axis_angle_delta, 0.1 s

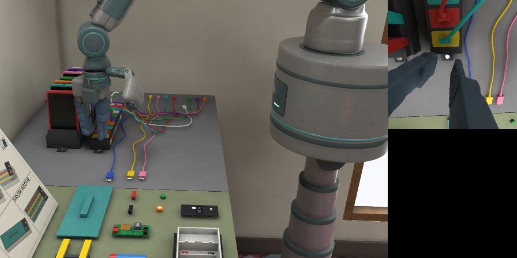R 643 117 57, -2 -2 -100, -94 33 2, 25. Base. Camera 444 1160 539, -4 -91 -40, -100 2 4

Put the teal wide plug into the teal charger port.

position: -0.2 -0.8 -0.3; rotation: 0.07 -0.07 1.00 14.6
base: 0.0 0.0 0.0
